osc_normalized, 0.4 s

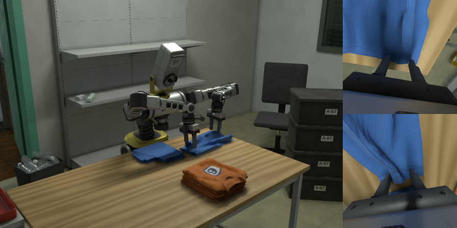R 373 -74 38, 14 0 -99, 99 -2 14, 50. L 286 217 35, -5 0 -100, -100 1 5, 50. Base. Camera 1625 -1318 778, -71 63 -30, 66 75 0

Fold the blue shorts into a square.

[-0.134, 0.007, 0.002, 0.001, 0.103, -0.001, 0.09, -0.133, 0.002, -0.001, 0.002, 0.091, -0.001, 0.09, 0.000, 0.000, 0.000]
